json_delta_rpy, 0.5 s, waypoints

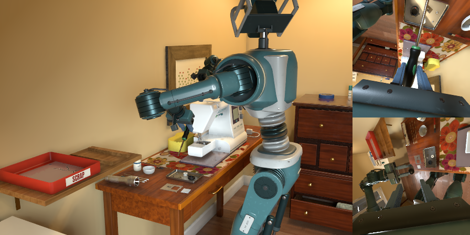R 361 -126 1123, -1 70 -71, 0 -71 -70, 45. L 358 10 995, 1 -70 -72, 100 0 1, 29. Base. Camera -365 1397 1382, 48 -85 -21, -87 -49 -2

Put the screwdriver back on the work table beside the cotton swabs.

{"right": {"position": {"x": 0.3, "y": 0.9, "z": -0.6}, "rotation": {"roll": 0.0, "pitch": 0.1, "yaw": 0.1}}, "left": {"position": {"x": 19.5, "y": 9.5, "z": -21.0}, "rotation": {"roll": 8.1, "pitch": 0.2, "yaw": 0.5}, "grip": 0.00}, "base": {"forward": -0.5, "left": -0.2, "turn_left": 0.0}}
